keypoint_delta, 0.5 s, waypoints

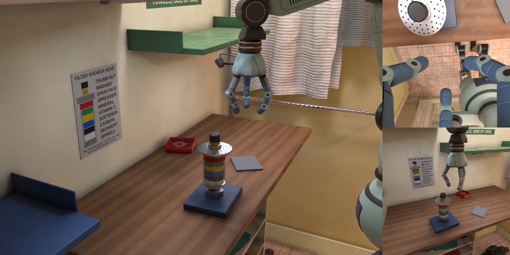R 152 304 1012, 0 100 0, 89 0 46, 55, tips 0 -35 146, 31 17 147, -31 17 147. Base. Camera 599, 0 34 94, 100 1 0

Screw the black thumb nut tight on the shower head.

done
